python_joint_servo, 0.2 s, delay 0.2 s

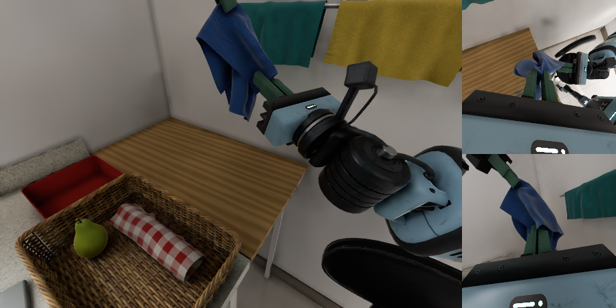R joints 99 31 -71 122 -11 -47 83, 530 23 1295, 73 61 31, 63 -77 2, 2. L joints 143 17 -71 53 108 -100 -10, 555 91 1403, 27 -43 -86, -85 -52 -1, 11. Torso joints 457. Base. Head 10 35. Camera 169 15 1391, 81 14 -57, 17 -99 0
right.servo_j([1.731, 0.538, -1.244, 2.122, -0.199, -0.819, 1.456])
right.gripper.move(0.002)
left.servo_j([2.494, 0.304, -1.244, 0.930, 1.886, -1.749, -0.179])
left.gripper.move(0.011)
torso.move(0.457)
base.move(0.000, 0.000, 0.000)
head.move(0.173, 0.610)

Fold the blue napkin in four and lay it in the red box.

right.servo_j([1.921, 0.498, -1.308, 2.133, 0.110, -1.104, 1.288])
right.gripper.move(0.000)
left.servo_j([2.493, 0.306, -1.277, 0.899, 1.911, -1.741, -0.220])
left.gripper.move(0.006)
torso.move(0.458)
head.move(0.172, 0.607)
